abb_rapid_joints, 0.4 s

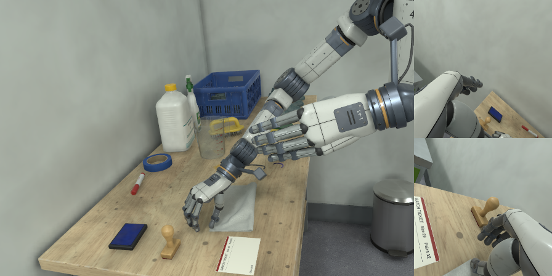R joints 34 38 -61 61 3 -16 63, 567 -252 24, 29 3 -96, 95 6 29, 31, tips 15 24 124, 21 70 125, 4 69 125, -13 70 121, -28 72 109. L joints 36 42 -35 112 -123 39 -104, 508 24 364, 11 -92 -37, -99 -11 -3, 96, tips 15 12 123, 21 -106 124, 4 -106 125, -13 -107 122, -28 -104 102. Torso joints 789. Camera 849 467 568, -38 -85 -36, -89 45 -12
T_ROB_R: MoveAbsJ [34.3,38.0,-60.6,60.8,3.0,-15.8,62.5], vmax, fine, tool0;
T_ROB_R: g_MoveTo 30.6;
T_ROB_R: Set_thumb [15.1,23.9,124.3];
T_ROB_R: Set_index [20.7,69.7,125.5];
T_ROB_R: Set_middle [3.8,69.2,125.2];
T_ROB_R: Set_ring [-12.7,70.0,121.2];
T_ROB_R: Set_little [-27.8,71.5,109.3];
T_ROB_L: MoveAbsJ [35.6,41.6,-34.7,112.1,-123.0,39.0,-104.3], vmax, fine, tool0;
T_ROB_L: g_MoveTo 96.0;
T_ROB_L: Set_thumb [15.0,12.0,123.1];
T_ROB_L: Set_index [21.1,-105.6,124.2];
T_ROB_L: Set_middle [4.0,-106.2,125.3];
T_ROB_L: Set_ring [-12.6,-106.9,121.5];
T_ROB_L: Set_little [-28.2,-104.4,102.2];
Set_torso [789.1];

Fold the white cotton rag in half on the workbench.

T_ROB_R: MoveAbsJ [35.8,41.2,-62.9,65.9,4.5,-18.7,63.9], vmax, fine, tool0;
T_ROB_R: g_MoveTo 44.0;
T_ROB_R: Set_thumb [15.1,16.9,124.3];
T_ROB_R: Set_index [20.7,76.7,125.5];
T_ROB_R: Set_middle [3.8,77.2,125.2];
T_ROB_R: Set_ring [-12.7,77.0,121.2];
T_ROB_R: Set_little [-27.8,79.5,109.3];
T_ROB_L: MoveAbsJ [35.5,41.6,-34.7,112.1,-123.0,38.9,-104.4], vmax, fine, tool0;
